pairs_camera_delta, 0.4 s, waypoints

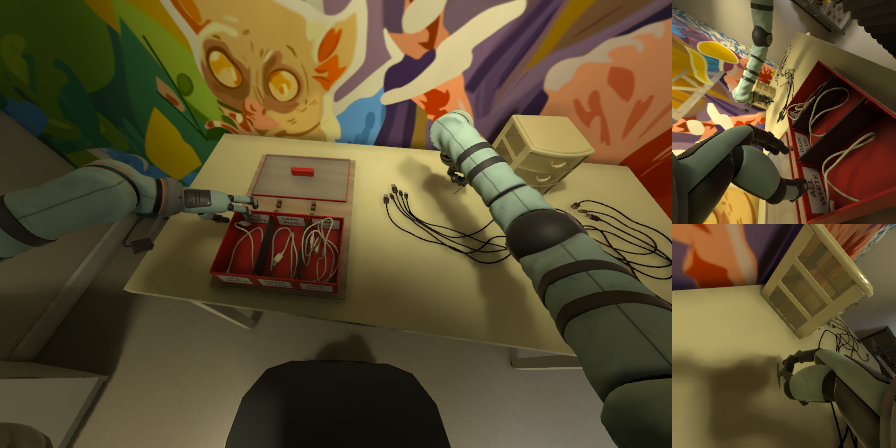R 331 -114 671, -13 53 84, 99 11 8, 0, tips 27 65 79, 24 92 102, 5 34 54. L -222 -19 496, 6 24 97, -97 25 0, 47, tips 17 -20 105, 18 -73 106, 3 -86 105. Base. Head 2 44. Camera 532, -1 -55 -84

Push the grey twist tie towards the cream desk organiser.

R: position x=-1 y=+1 z=+12 thumb thumb_x=+0 thumb_y=+1 thumb_z=-1 middle middle_x=+0 middle_y=+0 middle_z=+0 | L: position x=+0 y=+0 z=+0 grip=-1 thumb thumb_x=+0 thumb_y=+0 thumb_z=+0 index index_x=+0 index_y=+0 index_z=+0 middle middle_x=+0 middle_y=+0 middle_z=+0 | base forward=+0 left=+0 turn_left=+0.0 | head pan=-0.1 tilt=-0.1
